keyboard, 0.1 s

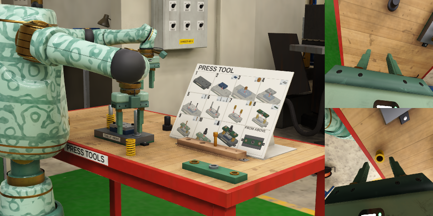R -104 355 1573, -2 100 0, 88 2 47, 58. L -66 280 2062, 0 100 0, -73 0 -69, 46. Base. Camera 439, 0 18 98, 100 0 0

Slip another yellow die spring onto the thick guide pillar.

R> f12 w1
